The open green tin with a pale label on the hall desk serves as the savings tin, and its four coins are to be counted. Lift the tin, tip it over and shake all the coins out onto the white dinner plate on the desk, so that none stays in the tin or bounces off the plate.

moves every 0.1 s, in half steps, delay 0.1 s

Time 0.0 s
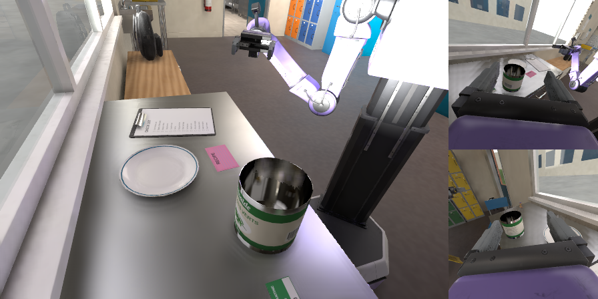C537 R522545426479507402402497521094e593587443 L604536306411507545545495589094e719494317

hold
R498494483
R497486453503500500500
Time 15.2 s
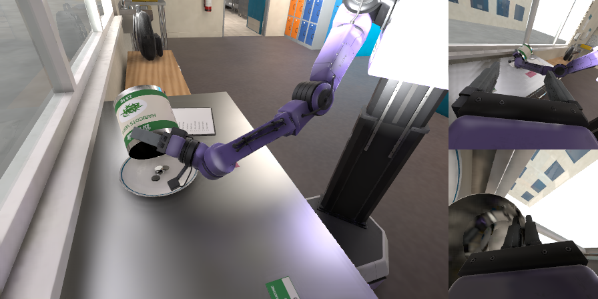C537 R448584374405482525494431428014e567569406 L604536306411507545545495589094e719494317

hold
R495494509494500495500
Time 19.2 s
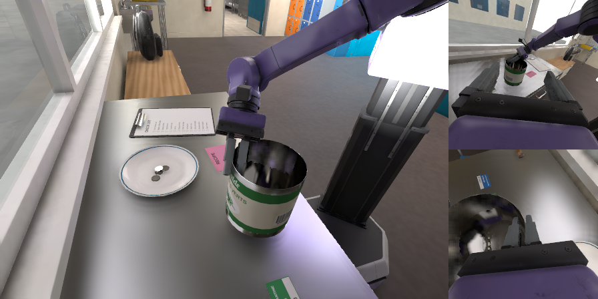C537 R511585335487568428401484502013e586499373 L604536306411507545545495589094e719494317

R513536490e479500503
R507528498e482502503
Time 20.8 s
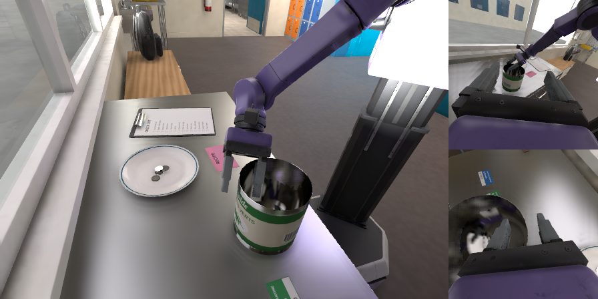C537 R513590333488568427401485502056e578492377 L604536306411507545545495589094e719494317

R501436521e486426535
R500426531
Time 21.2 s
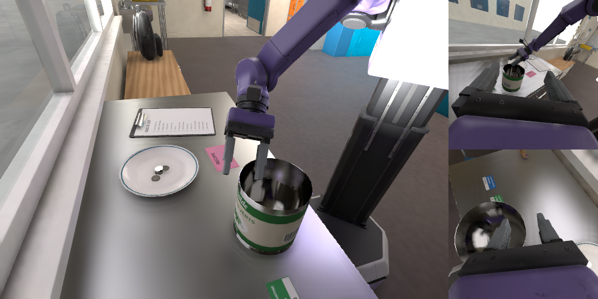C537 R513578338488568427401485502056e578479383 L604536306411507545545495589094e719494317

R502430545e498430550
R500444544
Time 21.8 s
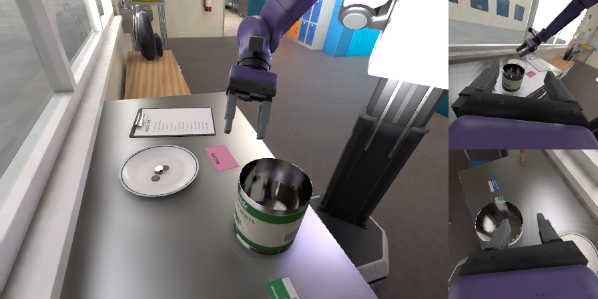C537 R514564348488568427401485502056e579467392 L604536307411507545545495589094e719494317

hold
hold
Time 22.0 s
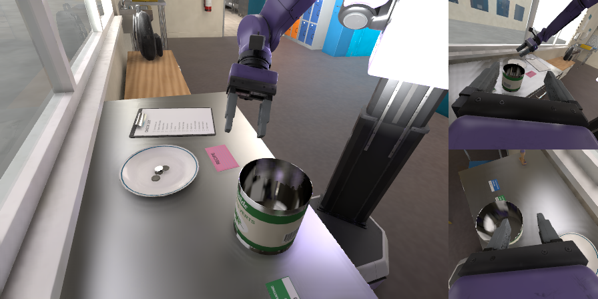C537 R514564348489568427401485502056e579467392 L604536306411507545545495589094e719494317

hold
R500500500
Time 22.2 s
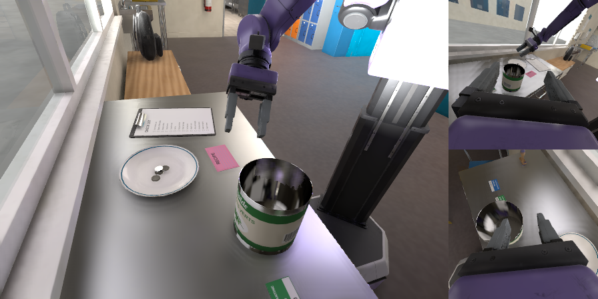C537 R514564348489568427401485502056e579467392 L604536306411507545545495589094e719494317

hold
hold
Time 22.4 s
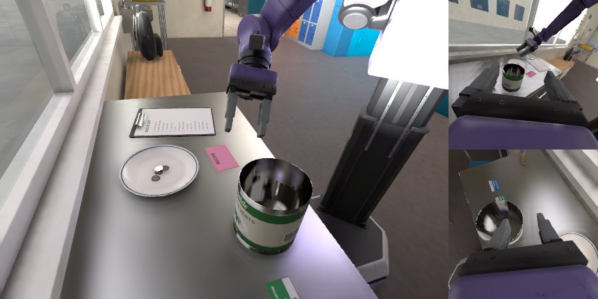C537 R514564348489568427401485502056e579467392 L604536306411507545545495589094e719494317

hold
hold
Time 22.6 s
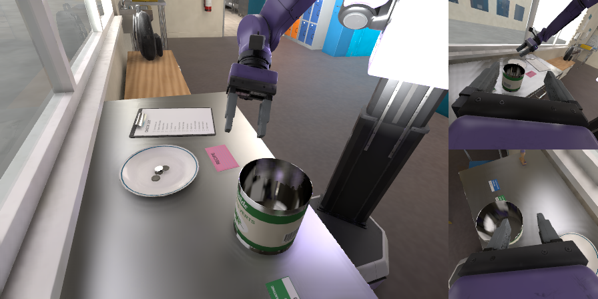C537 R514564348489568427401485502056e579467392 L604536306411507545545495589094e719494317

hold
hold
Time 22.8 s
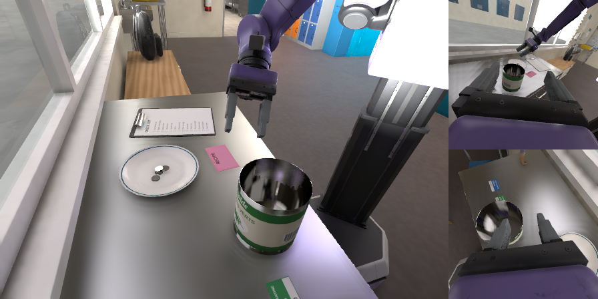C537 R514564348489568427401485502056e579467392 L604536306411507545545495589094e719494317

hold
hold
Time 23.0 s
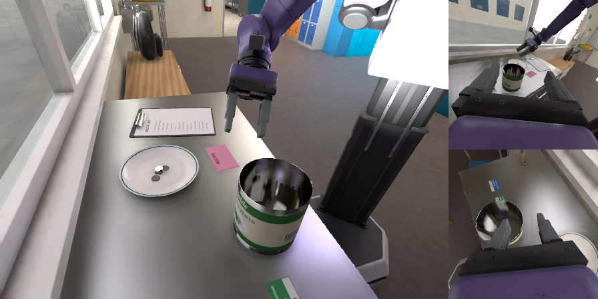C537 R514564348489568427401485502056e579467392 L604536306411507545545495589094e719494317

done
